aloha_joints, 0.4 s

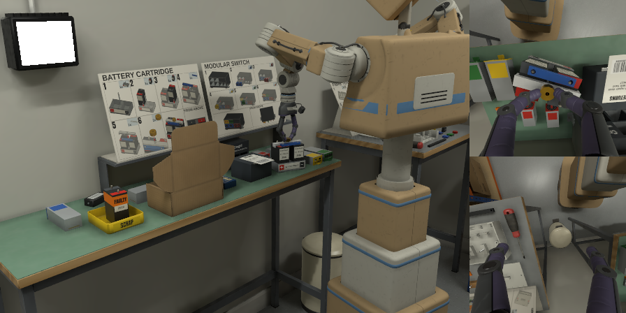R joints -44 136 27 117 -52 15 61, 341 -377 177, 0 0 -100, 0 100 0, 126, tips 0 -74 146, 0 74 147. L joints 107 13 -124 92 -60 15 89, 412 167 131, 0 0 -100, -17 99 0, 18, tips 0 17 145, 0 -17 146. Torso joints 622. Base. Camera -1062 1305 602, 82 -50 -28, -52 -85 -2
[1.871, 0.221, -2.158, 1.609, -1.039, 0.265, 1.546, 0.14, 0.000, 0.017, 0.145, 0.000, -0.017, 0.146, -0.774, 2.371, 0.465, 2.049, -0.904, 0.269, 1.062, 1.00, 0.000, -0.074, 0.146, 0.000, 0.074, 0.147, 0.622, 0.000, 0.000, 0.000]

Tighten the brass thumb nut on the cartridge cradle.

[1.912, 0.204, -2.219, 1.627, -0.975, 0.296, 0.713, 0.02, 0.000, -0.021, 0.119, 0.000, 0.036, 0.102, -0.770, 2.369, 0.465, 2.052, -0.906, 0.270, 1.063, 1.00, 0.000, -0.074, 0.146, 0.000, 0.074, 0.147, 0.621, 0.000, 0.000, 0.000]
